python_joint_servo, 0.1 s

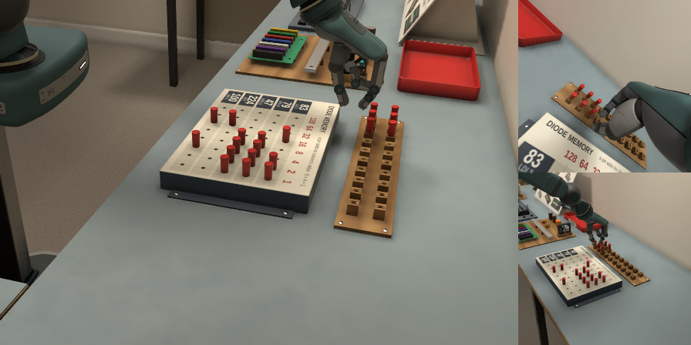R joints 8 26 99 19 0, 663 -66 78, -1 0 -100, 99 -13 -1, 5, tips 16 33 124, 15 62 125, 6 44 70. Torso joints 485. Camera 631 -936 447, -11 86 -51, 99 15 4
arm.servo_j([0.134, 0.453, 1.720, 0.333, 0.000])
arm.gripper.move(0.005)
arm.move_thumb(0.016, 0.033, 0.124)
arm.move_index(0.015, 0.062, 0.125)
arm.move_middle(0.006, 0.044, 0.070)
torso.move(0.485)

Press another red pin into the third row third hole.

arm.servo_j([0.120, 0.537, 1.639, 0.322, 0.002])
arm.move_middle(0.006, 0.044, 0.072)
